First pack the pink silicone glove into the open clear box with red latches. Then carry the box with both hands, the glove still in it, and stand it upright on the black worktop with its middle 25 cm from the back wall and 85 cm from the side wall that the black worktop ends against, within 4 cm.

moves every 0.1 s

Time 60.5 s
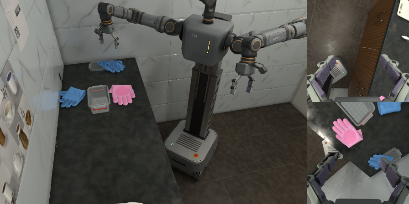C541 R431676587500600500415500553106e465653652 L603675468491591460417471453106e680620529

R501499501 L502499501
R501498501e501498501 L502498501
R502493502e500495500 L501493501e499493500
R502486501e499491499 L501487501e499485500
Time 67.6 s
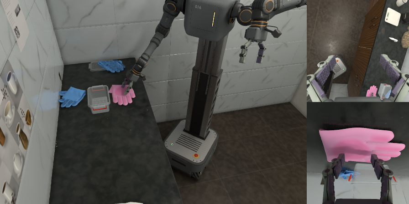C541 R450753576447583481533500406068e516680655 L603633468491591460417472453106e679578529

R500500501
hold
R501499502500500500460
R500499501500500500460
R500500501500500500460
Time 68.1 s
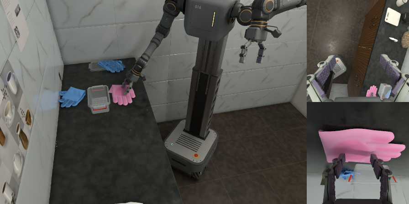C541 R450754576447583481533500406061e516680655 L603633468491591460417472453106e679578529

R500500501500500500460
R500500501500500500460
R500499501500500500464
hold
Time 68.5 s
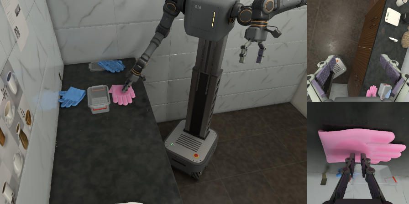C541 R449754576447583481533500406007e516680655 L603633468491591460417472453106e679578529

hold
R501499501
hold
hold
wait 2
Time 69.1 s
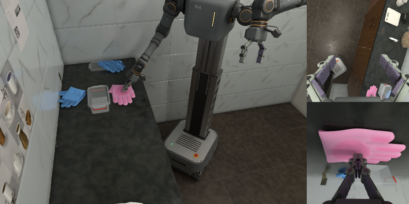C541 R450754576447583481533500406000e516680655 L603633468491591460417472453106e679578529

hold
R500499501500500500540
R500499501500500500540
R500499501500500500540
R500499501499500500540
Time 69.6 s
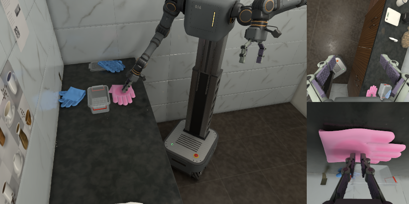C541 R450754576447583482533500406020e516680655 L603633468491591460417472453106e679578529

R500499501499500500540
R501499501500500500535
hold
hold
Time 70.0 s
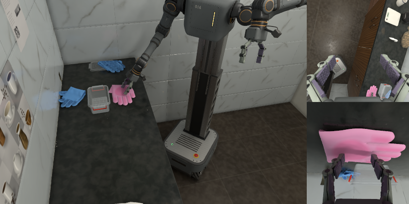C541 R450754577447583481533500406069e516680655 L603633468491591460417472453106e679578529

hold
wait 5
R500502501
R500506501
R500507501
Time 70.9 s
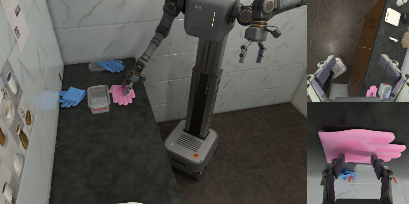C541 R450754577447583481533500406069e516680654 L603633468491591460417472453106e679578529

hold
R501501500
hold
R501499501500500500460
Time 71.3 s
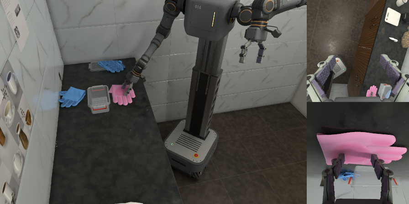C541 R450756576447583481533500406069e517680654 L603633468491591460417472453106e679578529

R500499501500500500460
R500499501500500500460
R500500501499500500490
R500500501499500500490
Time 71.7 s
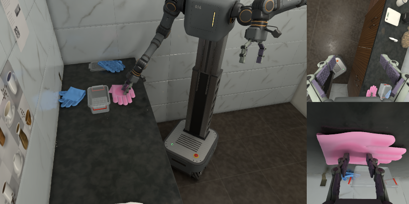C541 R450756576447583481533500406038e517680654 L603633468491591460417472453106e679578529

R500500501500500500490
R500499501500500500490
R500499501500500500490
R500499501500500500490
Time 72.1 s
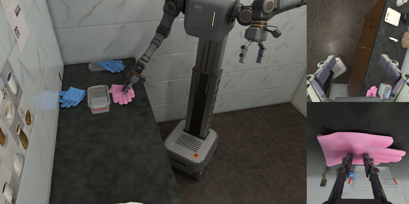C541 R450756576447583481533500406029e517680654 L603633468491591460417472453106e679578529

R500500501500500500490
R500500501500500501490
R500500501500500500490
R501500501500500500490
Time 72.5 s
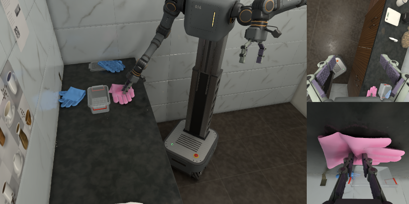C541 R450756576446582481533500406022e517680654 L603633468491591460417472453106e679578529

R500499501500500500490
R500499501500500500491
R500500501500500500494
R501500501500500500494
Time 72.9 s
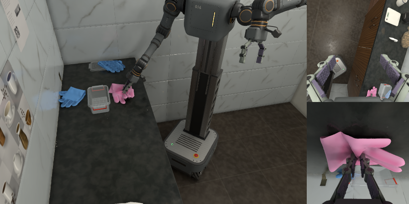C541 R449756576447582481533500406008e517680654 L603633468491591460417472453106e679578529

hold
hold
R500500501
hold
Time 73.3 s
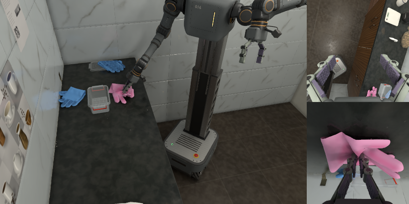C541 R450756576446582481533500406006e517680654 L603633468491591460417472453106e679578529

hold
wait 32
R501491501499503500500
R501480501498506500500
R501464500496511500500
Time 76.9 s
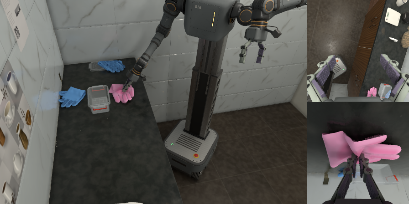C541 R450752576446582482529499404006e517680655 L603634468491591460417472453106e679578529

R500451500494516501500
R500443499493519501500
R500441499492521502500
R499446498492521501500
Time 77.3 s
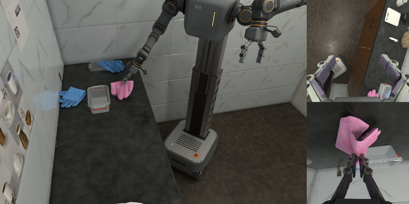C541 R450732576441580488507490401006e511676659 L603633468491591460417472453106e679578529

R498452497492522501500
R496459496492522501500
R496463496492522502500
R496466496493522502500
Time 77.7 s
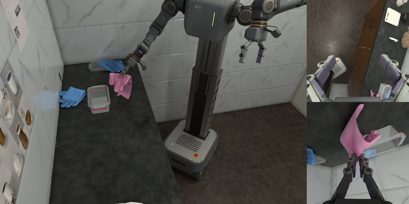C541 R449718574438579497480480404006e506676656 L603633468491591460417472453106e679578529

R497467496493522501500
R497467496493522501500
R496468496492521502500
R493472493492521502500
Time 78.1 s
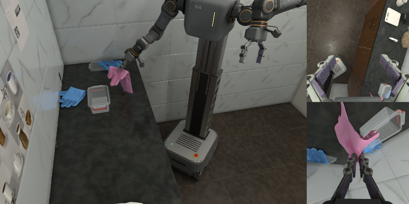C541 R447706573438578506456471415006e504680647 L603633468491591460417472453106e679578529

R489477489492521501500
R482485483493522501500
R478492478493522501500
R475496474493521501500
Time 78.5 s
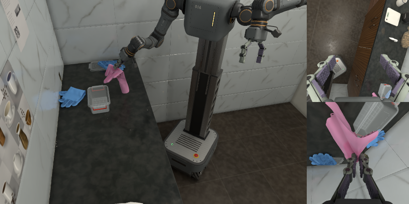C541 R441701566440579516435464433006e504685630 L603633468491591460417472453106e679578529

R473498473492521502500
R472498474492521502500
R473499474492521502500
R474499475492520502500
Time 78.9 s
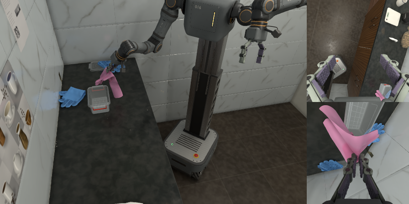C541 R431701556444580524421458456006e501685611 L603633468491591460417472453106e680578529

R476499476493519502500
R480499481494515502500
R486499487496511501500
R492499494497505501500
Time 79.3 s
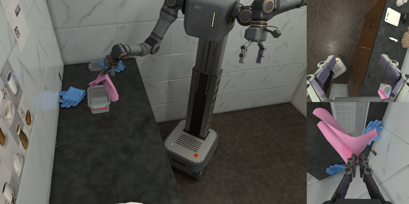C541 R424701549448581529415455474006e497680598 L603634468491591460417472453106e680578529

hold
hold
hold
hold
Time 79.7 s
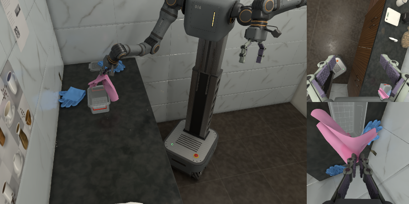C541 R423701549448581528415454474006e496680597 L603633468491591460417472453106e680578529

hold
hold
hold
R500500501
hold
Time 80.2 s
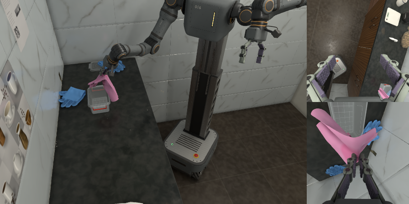C541 R423701548448580528415454474006e496680597 L603633468491591460417472453106e680578529

hold
hold
R500491502500501500500
R499482502
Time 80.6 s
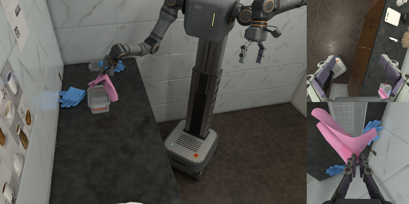C541 R423700549448580529415454475006e496680597 L603633468491591460417472453106e680578529

R497471502
R494466501
R485468500
R476476499
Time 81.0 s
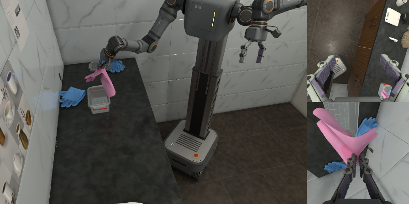C541 R420689548448581529415454475006e492676595 L603633468491591460417472453106e680578529

R469486499
R467493498
R470497498
R476498499
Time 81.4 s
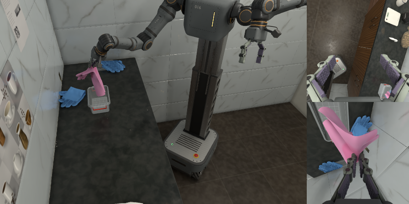C541 R408687547449581529415455475006e485670592 L603633468491591460417472453106e680579529

R487498500
hold
R500498501
hold
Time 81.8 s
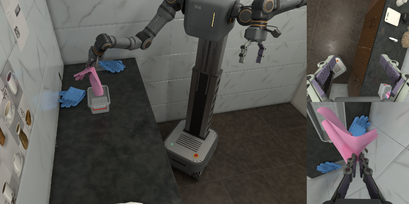C541 R406687547448581529415454475006e483668591 L603633468491591460417472453106e680579529

hold
hold
hold
R501498501
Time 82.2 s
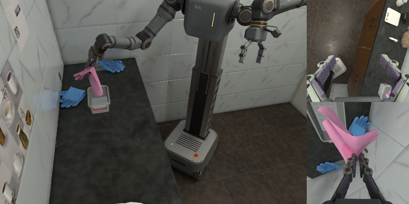C541 R406687547448580529415454475006e483668591 L603633468491591460417472453106e680578529

R502498501
hold
hold
hold
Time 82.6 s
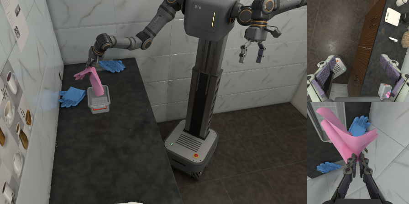C541 R406687547448580529415454475006e484668591 L603633468491591460417472453106e680578529

R500506501
R500514501
R500526501
R501533500
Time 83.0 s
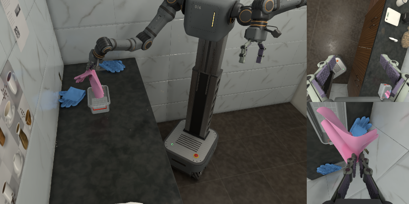C541 R406693547448580529415454475006e484669591 L603633468491591460417472453106e680578529

R501538500
R501539500
R504539501499499499500
R509536501499499498500
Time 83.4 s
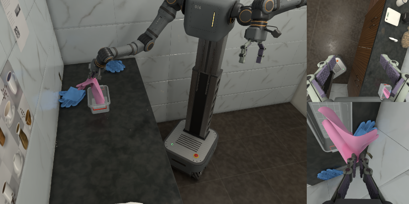C541 R406707547449581528415455475006e487672592 L603633468491591460417472453106e680578529

R517529503498499495500
R524522505498499493500
R528514506498499492500
R529512506499499492500
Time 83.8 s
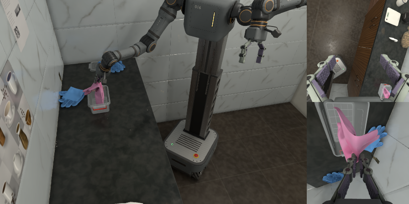C541 R414716548455585526412461474006e490676596 L603633468491591460417472453106e680578529

R526510505499499492500
R521508504499499493500
R513504503
R506501502500500498490
